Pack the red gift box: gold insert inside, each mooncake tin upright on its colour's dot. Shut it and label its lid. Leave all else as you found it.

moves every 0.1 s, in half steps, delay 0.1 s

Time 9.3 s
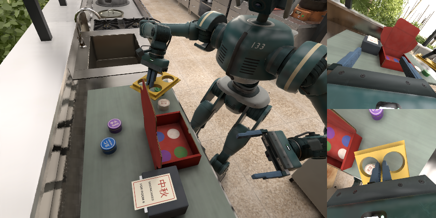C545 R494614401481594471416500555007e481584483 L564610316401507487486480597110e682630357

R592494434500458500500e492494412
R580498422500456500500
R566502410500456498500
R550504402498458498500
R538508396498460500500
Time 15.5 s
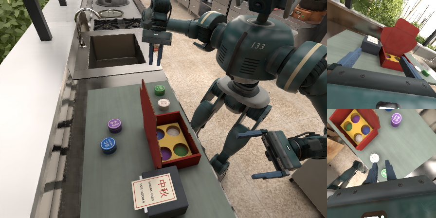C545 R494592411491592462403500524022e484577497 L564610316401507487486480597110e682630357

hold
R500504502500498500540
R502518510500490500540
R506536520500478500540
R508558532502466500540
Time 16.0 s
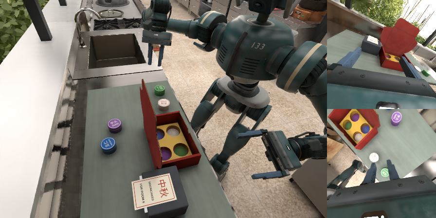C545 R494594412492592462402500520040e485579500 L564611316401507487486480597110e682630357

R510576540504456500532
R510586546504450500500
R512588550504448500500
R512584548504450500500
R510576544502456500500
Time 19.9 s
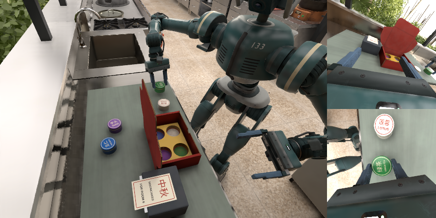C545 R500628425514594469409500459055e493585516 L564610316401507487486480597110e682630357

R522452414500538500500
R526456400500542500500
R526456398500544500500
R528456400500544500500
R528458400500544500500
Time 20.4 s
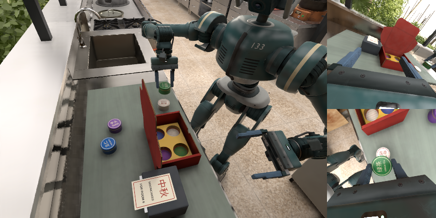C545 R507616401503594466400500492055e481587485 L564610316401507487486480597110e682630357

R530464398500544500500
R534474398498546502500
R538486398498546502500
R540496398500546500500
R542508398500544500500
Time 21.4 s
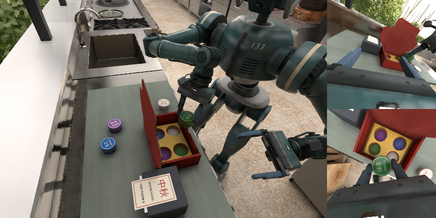C545 R527613351478594474424499565055e497580423 L564611316401507487486480597110e682630357

R510506476500510500500
hold
hold
hold
hold
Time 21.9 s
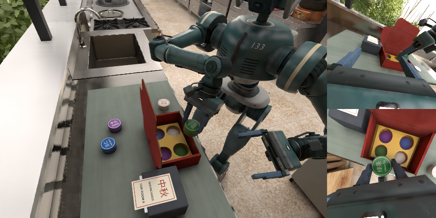C545 R529615346476594476428499570055e500580420 L564611316401507487486480597110e682630357

hold
hold
R488504486
R476512472
R466526462
R464540462
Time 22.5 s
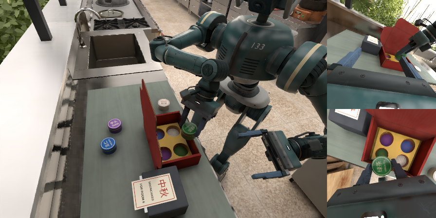C545 R525617342476594476428499569055e501581419 L564611316401507487486480597110e682630357

R474554474
R490562490
R498552498
R500538500
R500528500
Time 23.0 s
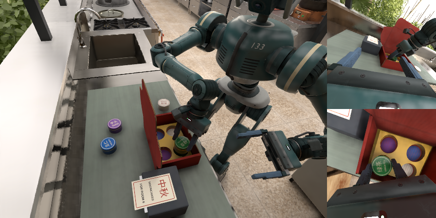C545 R521630338476594476428499569055e501587419 L564611316401507487486480597110e682630357

R500526500
R500522500
R500520500500500500510
R500512500500500500509
hold
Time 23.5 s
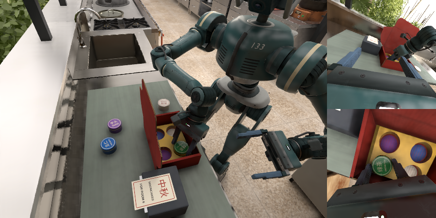C545 R521636338476594476428499569064e502590419 L564611316401507487486480597110e682630357

hold
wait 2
R500480500
R500454500
R500430500
R496422508500498500500
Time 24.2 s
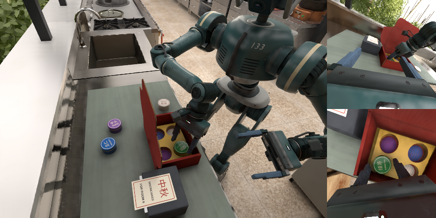C545 R521628338476594476428499569064e501586419 L564610316401507487486480597110e682630357

R484436536498492500500
R468460566496486500500
R456484588496484502500
R454496596496482502512 L496498500500500498466
R456502600496480500500 L478494504500502494500
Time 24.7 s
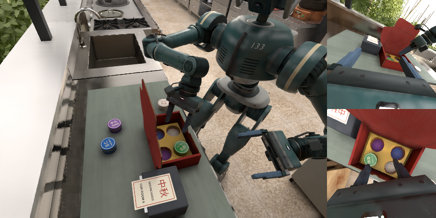C545 R513618355478593470420501560069e489583436 L564610316401508487486480597109e681630356

R456502600496480500500 L456488508498504488500
R456504594498480500500 L434482512498506482500
R458502588498482502500 L422478514496506478500e434470398
R462502584496484502500 L420480524496506476500e420470400
R464502582496484500500 L424484536496506474500e408476414
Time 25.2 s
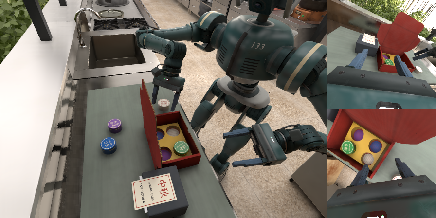C545 R502618379483591463411502546076e480585466 L547606320403523492488485598076e668624334

R462502582498484500500 L430490552496506472500e392490432
R458500588498482500500 L436496572496508470500
R452502590496480502500 L440504592496508470500
R438504580494476502500 L444508602496508470500
R426508550494472502500 L448512604496508470500
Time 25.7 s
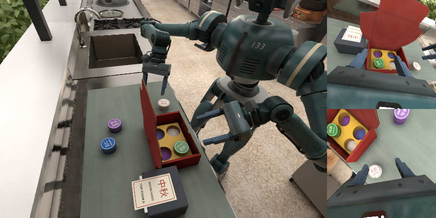C545 R489619401489589457404502529076e485585498 L530606339412547497491491599076e636624322

R420514498494472502500 L450512602496510470500
R420518450494472502500 L450512600496510470500
R426518422494476502500 L450512600496508468500
R432518412494480502500e476512416 L452512602496508468500
R436516410494480502500 L454512604496508470500e378450536
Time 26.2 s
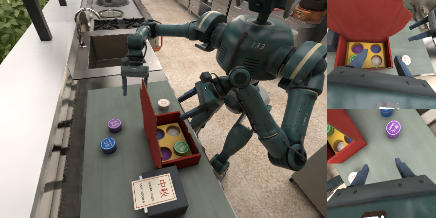C545 R469623390499587451400502507076e483588490 L517609366428570501497496600076e598619327

R436514410496480504500 L456520602496510470500e398428526
R440516416496482504500 L462534598496510470500e412438538
R448514424496484502500 L470550594496508470500e426462548
R460510442496488502500 L480562586498508470500e442472546
R474506460498492502500 L488564572498508474500e458484540
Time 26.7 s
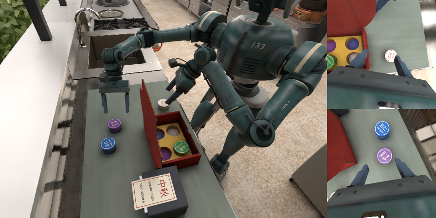C545 R455626370506585448400501491076e481590468 L507619392450587502504500600076e575606338

R488502480 L494552552498506482500e472500536
L498536536500504488500
L500518518
hold
L500500500500500500500
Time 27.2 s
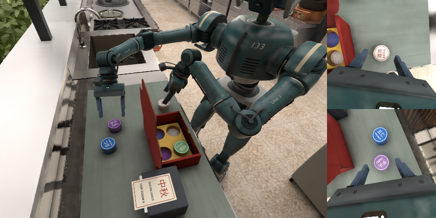C545 R454627367506585448401500489076e481590465 L506627400459591503507500600076e571606343

hold
hold
L492514502
L488528502500500500492
L488536504
L492538502
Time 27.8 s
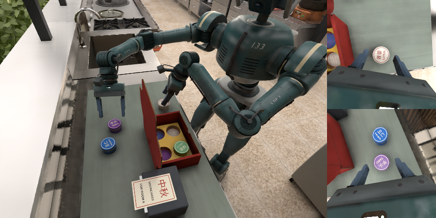C545 R454627367506585448401500490076e481590465 L505632400460591502507500600068e571608344

L496536502
L500532500
L500518500
hold
hold
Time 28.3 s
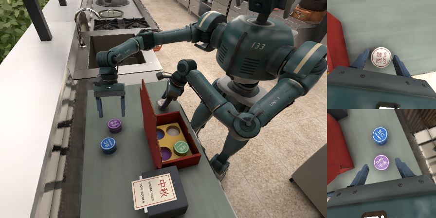C545 R454627367506585448401500490076e481590465 L504638400460591502507500600068e573611344

L500500500500500500481
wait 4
L500500500500500500492
hold
hold
L500478500
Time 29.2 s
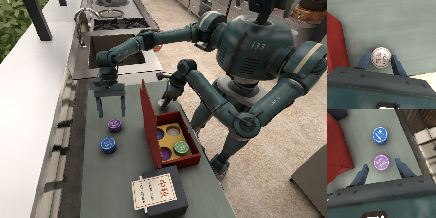C545 R454627367506585448401500490076e481590465 L504638400460591502507500600055e573611344

L502456498
L504438492
L506432482
L514426460500498500500
L522426438500496500500e516450452
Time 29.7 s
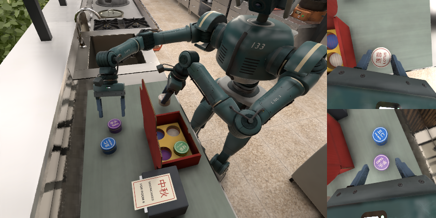C545 R454627367506585448401500490076e481590465 L505625398460591503506500600055e571603341

L530432422500494500500e532436432
L536440416500494500500e544438428
L546464414500494500500e558468432
L554490412500494500500
L556512416500494498500
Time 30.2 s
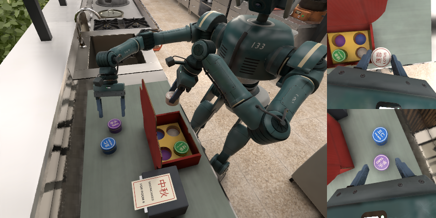C545 R454627367506585448401501489076e481590465 L515611377459591501501500600055e584593324

L554520424500496498500
L542520442
L530514460500498500500
L516510482
L506504494
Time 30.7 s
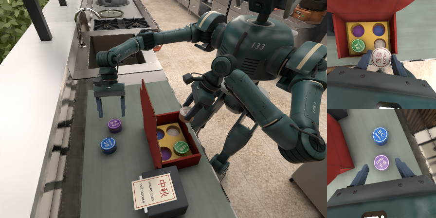C545 R454627367506585448401500489076e481590465 L526615361459591500498500600055e599597316

L500500500
hold
hold
R502512492500500500492 L480504500
R506524484 L460512500
R506534484 L446526500
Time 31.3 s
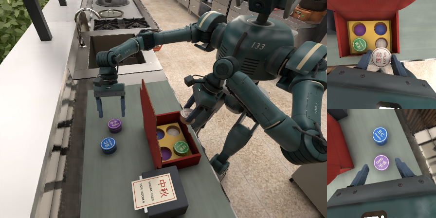C545 R454628366506585448401501489076e481591463 L524616361459591500498500600055e597597317

R504534492 L444540500
R502530496 L460554500
R500526500 L480562500
R500516500498500500475 L496554498
L500540498
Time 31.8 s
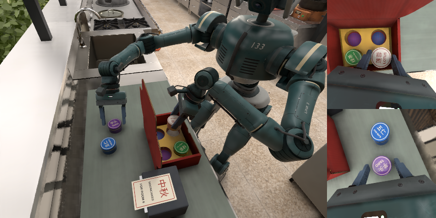C545 R455636365506585448401500489063e482594463 L514629361460591499498500600055e595603320

R500500500500500500500 L500530500
L500526500
L500524500
R500500500500500500492 L502522500500500500510
L500514502
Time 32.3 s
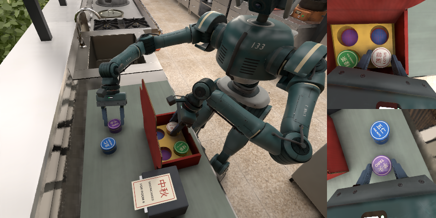C545 R455636365506585447401500489055e482594463 L514636361459591499498500600056e597606320

L500504500
hold
hold
hold
R500478500 L500478500
R502456502 L500452500
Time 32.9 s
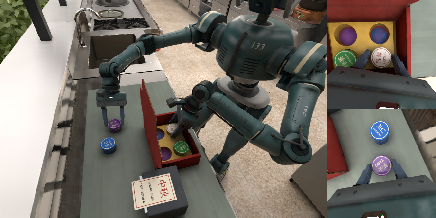C545 R455636365506585448401500489055e482594463 L514637361459591499498500600065e596606320

R508440514500502500500 L502428500
R520442532500506500500 L508420496500498500500
R534450558500512500500 L530426478500494500500
R548460580500518500500 L558440458500490500500
R554466590500520500500 L578456444500486500500
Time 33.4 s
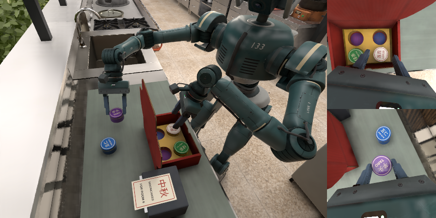C545 R460623373502585447400500496055e481589477 L518619358459591498496500600065e598597316

R556468592500520500500 L586464438500484500500
R556468592500520498500 L588470436500484500500
R558468592502520498500 L588470436498484500500
R562468586502524498500 L584472438498486500500
R568468570500526500500 L578474444500486500500
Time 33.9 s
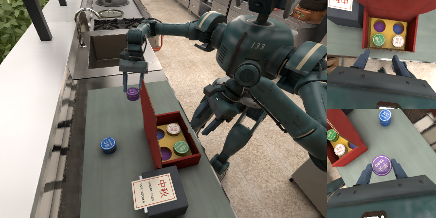C545 R474614397492585448401500515055e486584502 L541609342459591492482500598065e622593309

R572478516500530500500 L560480456500488500500
R572488460502530498500 L542486468500492500500
R560500418502528498500 L520494482
R550506402500524500500e466500366
R544508398498520500500 L500500500
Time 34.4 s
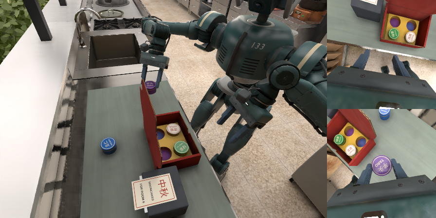C545 R492611392479585452408500540055e481584485 L553605333459590489475500597065e634591308

R542508398498520500500
R542508398500520500500
R544508398500520500500
R544508400500520500500
R544508400498520500500
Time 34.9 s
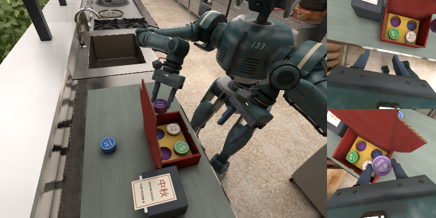C545 R503613366471585457417500556055e483584450 L552606333459591489475500597065e634591308

R542506404498520500500
R538506412500518500500
R530504432500514500500
R520504452498508500500
R510502476498504500500
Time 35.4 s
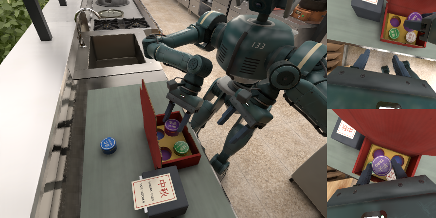C545 R513615344464585462427500568055e494583427 L552606333459591489475500597065e634591308

hold
hold
hold
hold
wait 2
R486502486
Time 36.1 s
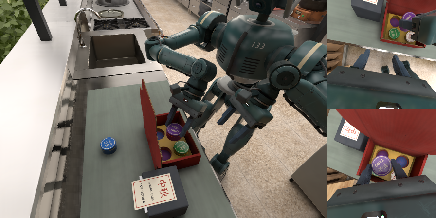C545 R514615342464585462428500569055e495583427 L552605333459591489475500597065e634591308

R472506472
R464520460
R462536460
R472554472
R488562488
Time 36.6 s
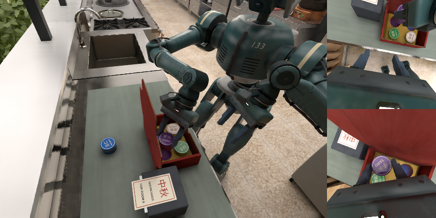C545 R506622334464585462428500569055e497586424 L552606333459591489475500597065e634591308

R498552498
R500538502
R500528502
R500526500
R500524500
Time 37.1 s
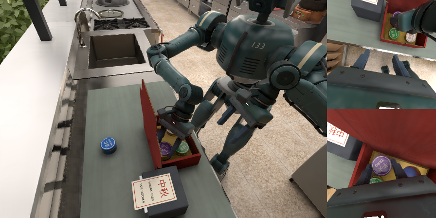C545 R505633333464585462428500569055e497591425 L552605333459591489475500597065e634591308

R502522500500500500510
R502514500
hold
hold
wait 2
R500476500
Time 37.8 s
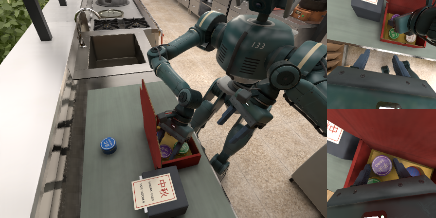C545 R505636333464585462428500569065e498593425 L552605333459591489475500597065e634591308

R500450500
R498426502
R498418508
R498416534500496500500
R498424564502492500500
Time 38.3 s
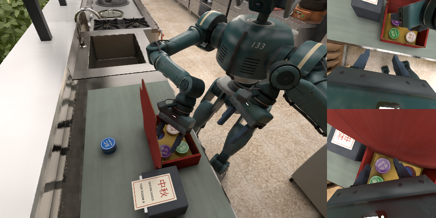C545 R505620335464585461428501569065e495584426 L552606333459591489475500597065e634591308

R496432586502490500500
R498438594502490498511
R498440600502490498500
R496440600502490498500
R490440598502488500500
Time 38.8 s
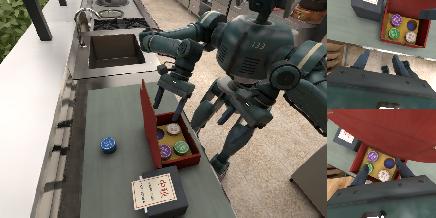C545 R505602358468585459422500562076e485578445 L552606333459591489475500597065e634591308

R480442594504488500500
R456444580504488500500
R432448564502488498500
R408456542502488498500
R396464522502488498500
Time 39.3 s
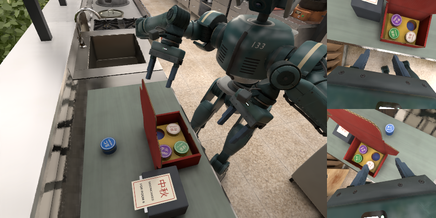C545 R494588379473586457415500553076e480574465 L552605333459591489475500597065e634591308

R390472508502488500500
R390484498502488500500
R396508480502488500500
R410536460502486500500
R438564442502486500500
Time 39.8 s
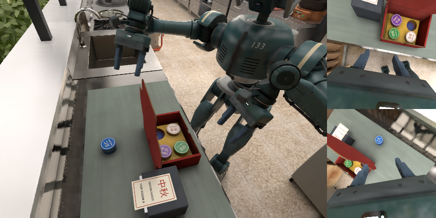C545 R466584378479587456410500543076e480575467 L552605333459591489475500597065e634591308

R464582432500488500500
R480590428500490502500
R484592426500490502500
R486592426500488500500
R488592426502488500500
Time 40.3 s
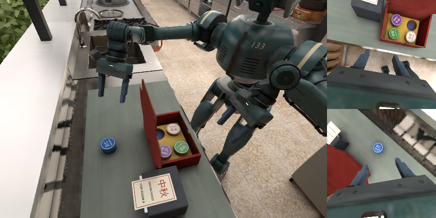C545 R457605360485588455405500533076e482583453 L552605333459591489475500597065e634591308

R488590430502490500500
R490582434500492500500
R492566448500492500500
R496546462
R500524480500498502500
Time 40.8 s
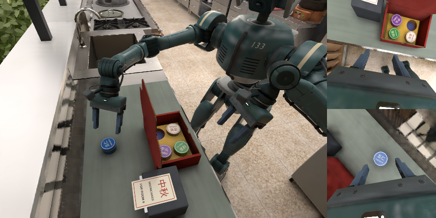C545 R454625345489589455403501524076e489588438 L552605333459591489475500597065e634591308

R500508492
hold
hold
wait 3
R500512492500500500492
R502524484
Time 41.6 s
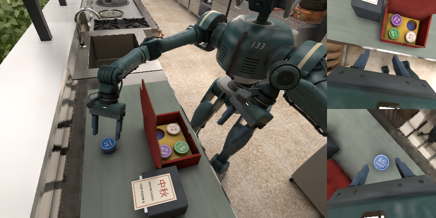C545 R454627343489588455403500524075e489589436 L552605333459591489475500597065e634591308

R502532486
R500534492
R500532498
R502528500
R500516500
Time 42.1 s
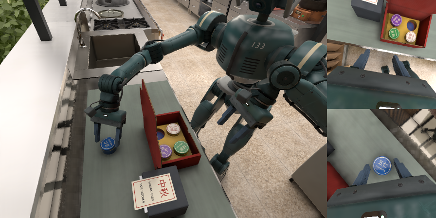C545 R454635340489589455403500524068e491592434 L552605333459591489475500597065e634591308

R500506500
hold
R502500500500500500482
R500500500
hold
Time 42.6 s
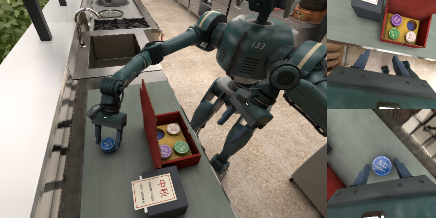C545 R454637340489588455403500524060e491592434 L552605333459591489475500597065e634591308

hold
hold
R500500500500500500492
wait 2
R500480500
R500458502
R498440512
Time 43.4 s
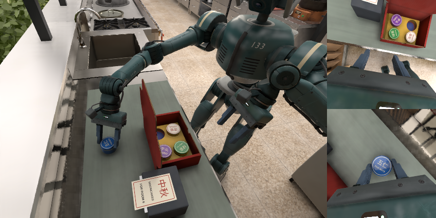C545 R454633340489588455403500524055e491590434 L552606333459591489475500597065e634591308

R496438530500504500500
R494442558500508500500
R492448582500510500500
R492452598500512498500
R494454600500512498500
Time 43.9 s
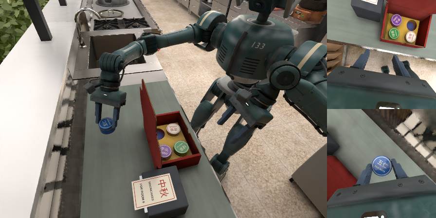C545 R452618356485588455405500531055e483587451 L552605333459591489475500597065e634591308

R496454600500512498500
R500454600500512500500
R516456596502514500500
R538460590502514498500
R564470578500514498500
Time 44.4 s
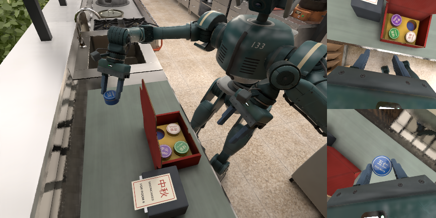C545 R455606382480588457409500542055e480584475 L552606333459591489475500597065e634591308

R582480564500514498500
R596488550502514500500
R604494536502514498500
R606500516500514498500
R604508494500514498500e494496472
